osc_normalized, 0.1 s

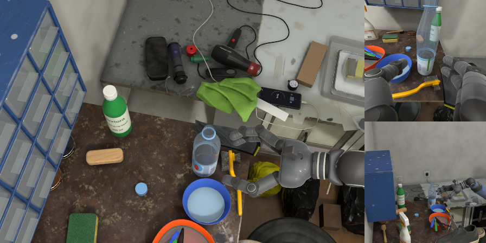R 504 -746 107, 63 -68 -37, -73 -68 0, 85, tips 0 -55 177, 15 53 178, -15 53 178. Camera 798 -530 992, -24 -37 -90, -84 55 0

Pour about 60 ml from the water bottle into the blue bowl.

[0.053, -0.066, -0.042, -0.005, -0.010, -0.013, -0.14, 0.000, -0.059, 0.000, 0.000, 0.000, 0.000, 0.000, 0.000, 0.000]
